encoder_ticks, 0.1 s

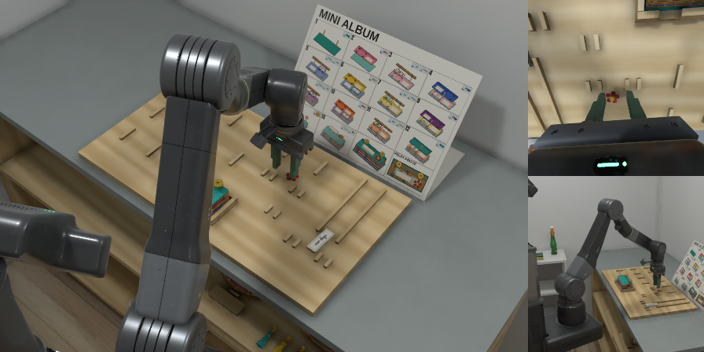R joints -4 43 80 0 57 21, 595 -27 60, 0 0 -100, 30 96 0, 37. Torso joints 415. Camera -381 -340 1145, 63 24 -74, 35 -94 0
2002,2538,2961,2050,2694,2289,37,415

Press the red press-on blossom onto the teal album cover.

2017,2558,2935,2050,2700,2234,37,415
